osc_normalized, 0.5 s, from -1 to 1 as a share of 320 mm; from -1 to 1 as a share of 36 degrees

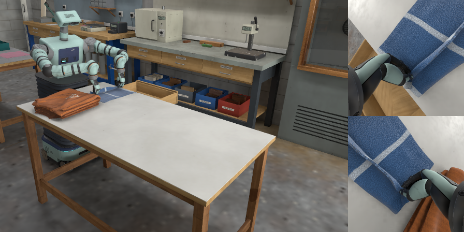R 557 -98 832, -56 0 -83, 83 0 -56, 0, tips 15 38 102, 18 49 105, 4 45 104. L 562 132 833, -56 0 -83, -83 0 56, 0, tips 15 -35 103, 18 -47 105, 6 -47 104. Base. Camera 2297 -1364 1575, -56 72 -40, 78 63 3

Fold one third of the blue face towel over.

[0.012, 0.000, -0.021, 0.005, 0.051, 0.001, 1.00, 0.000, 0.000, 0.000, 0.000, 0.000, 0.000, 0.000, 0.000, 0.000, 0.013, 0.000, -0.021, -0.003, 0.049, -0.001, 1.00, 0.000, 0.000, 0.000, 0.000, 0.000, 0.000, 0.000, 0.000, 0.000, 0.000, 0.000, 0.000]
